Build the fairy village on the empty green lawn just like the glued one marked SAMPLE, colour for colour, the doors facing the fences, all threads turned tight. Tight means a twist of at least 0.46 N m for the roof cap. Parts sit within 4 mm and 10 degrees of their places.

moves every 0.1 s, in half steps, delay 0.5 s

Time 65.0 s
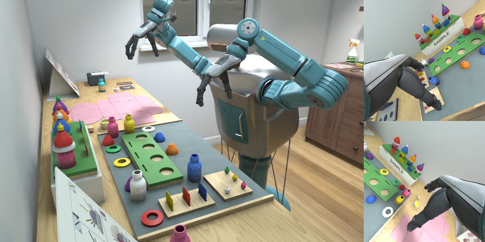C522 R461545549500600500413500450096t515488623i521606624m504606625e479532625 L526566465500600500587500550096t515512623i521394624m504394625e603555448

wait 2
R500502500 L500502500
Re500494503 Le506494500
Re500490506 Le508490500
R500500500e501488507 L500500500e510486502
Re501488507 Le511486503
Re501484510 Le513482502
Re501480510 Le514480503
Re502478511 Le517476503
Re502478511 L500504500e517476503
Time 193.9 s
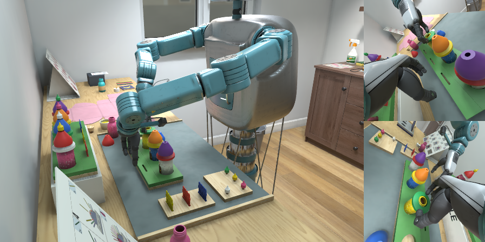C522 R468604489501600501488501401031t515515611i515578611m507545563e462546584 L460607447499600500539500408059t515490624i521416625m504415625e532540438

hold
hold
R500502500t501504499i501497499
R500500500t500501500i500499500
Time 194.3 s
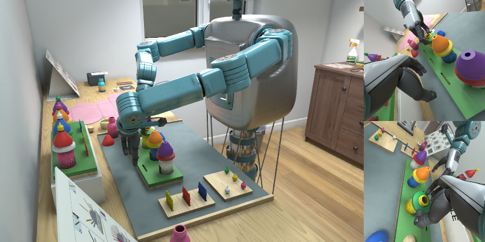C522 R468605489501600501488501401031t515515611i515578611m507545563e463547584 L460607447499600500539500408059t515490624i521416625m504415625e532540438

Rt500499501i500500501
Rt500499502i500501503
Rt500498504i500503504
R500500500t499497505i500503505
R500498500t499495508i500506509m500499502
R500490500t500494506i500506507m500499506e497488500
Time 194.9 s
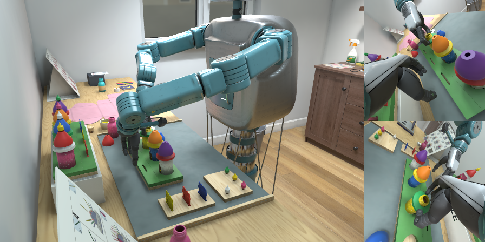C522 R468606489501600501488501401032t515514611i516578611m507545563e463547584 L460607447500600500539500408059t515490624i521416625m504415625e532540438

R500468500t501497502i500505504m500500507e494476500
R497446503500502500500t500499500i500501500m500500506e492468506 L500498503
R490434521500512500500t500499500m500500506e488464524 L498492524500504500500
R483434541500522500500t500499500i500500499e483462541 L496484551500508500500
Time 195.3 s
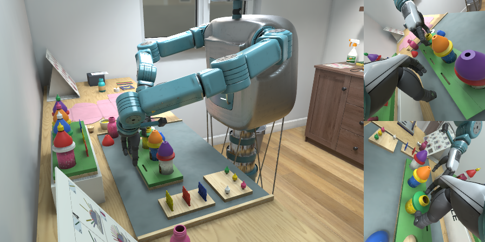C522 R468606489501600501488501401038t514510617i515583618m507544563e463547584 L460607447500600500539500408059t515490624i521416625m504415625e532540438

R478444557499528502500 L495476577500510500500
R476456566500532500500 L496472591500510500500
R473460569500536500500 L501470598500512500500
R473462569500536500500 L507470600501512498500
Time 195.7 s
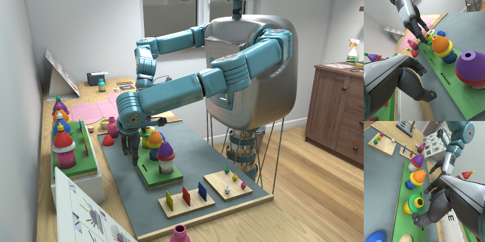C522 R467596491500600501485501401043t515507620i515587622m507544571e461541586 L460607448499600500538500408059t515490624i521416625m504415625e533540437

R474462565500534500500 L515470600501512498500e492472506
R476466559502530501500 L522472598500512500500e493470505
R481472547502524501500 L531474597500510500500e495472503
R487482534500518500500 L538478595503510500500e493476505
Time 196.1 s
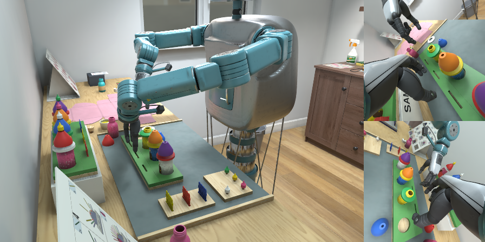C522 R462586504500600500463500407044t515507620i515587621m507544574e458536598 L459601466500600500531500405059t515490624i521416625m504415625e532536437

R493490518501510498500 L542480593503510500500e496476505
L546486591500510500500
L546506589500508500500
L540530579501508498500
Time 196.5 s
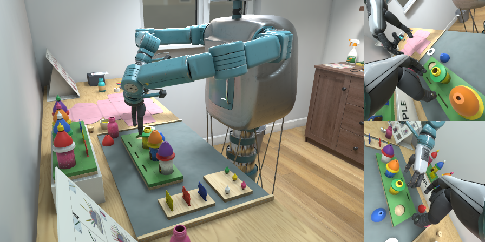C522 R457579516499600500444499417044t515507620i515587621m507544574e457532609 L464596487500600499524499403059t515490624i521416625m504415625e530530439

L530558557
L518574534502504501500e483532517
L508568515502502501500
L503552505
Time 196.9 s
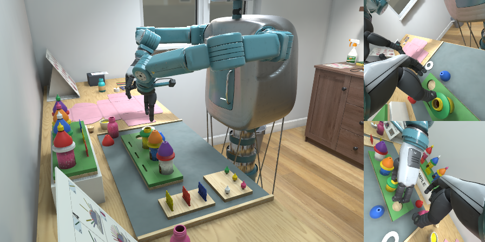C522 R456578518500600500440500420044t515507620i515587621m507544574e457531610 L473593506500600499517499401059t515490624i521416625m504415625e528526441

L500528500
L500510500
hold
hold
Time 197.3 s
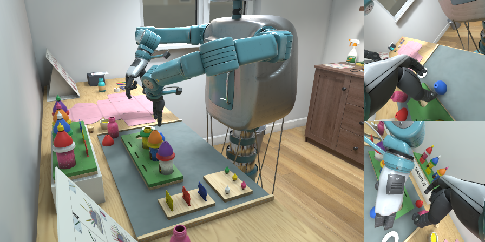C522 R456578518500600500440500420044t515507620i515587621m507544574e457531610 L477606514500600500514500401059t515490624i521416625m504415625e525532444

Rt500499500i500501500m499500501
Rt500495502i501506503m499501512
Rt501490504i503509505m498511533 L500500500
Rt500486503i505512503m498541546
Rt501488501i505509501m499554537
Rt500492499i503506499m500544516
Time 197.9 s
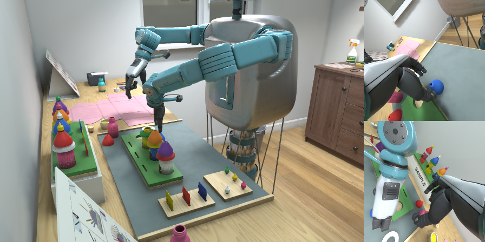C522 R456578518500600500440500420044t515506620i515587621m507544574e457531610 L477610515500600500514500401059t515490624i521416625m504415625e524535444

Ri501504499m500524502
Rm500513499
hold
Rm500504500
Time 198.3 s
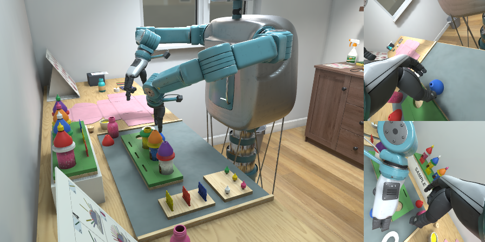C522 R456578518500600500440500420075t515494624i519600625m504567618e457531610 L477610514500600500514500401059t515490624i521416625m504415625e524535444

hold
hold
L500518500
L500536500
